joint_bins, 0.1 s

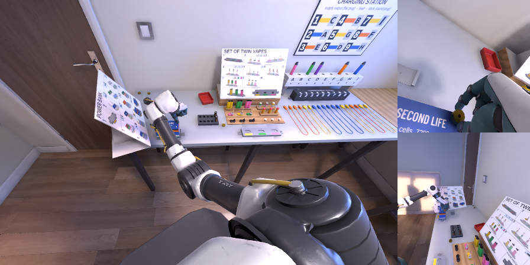R joints 39 -6 73 -32 -84 43, 615 -256 101, 0 -1 -100, 71 -70 0, 3, tips 7 34 125, 23 59 125, 7 45 69, -10 41 62, -21 40 57. Torso joints 348. Base. Head -32 47. Camera 77 -46 646, 55 -36 -75, -53 -85 2

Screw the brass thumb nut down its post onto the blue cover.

128 128 128 128 128 128 0 128 128 128 128 128 128 128 128 128 128 128 128 128 128 128 128 128 128 128 128 128
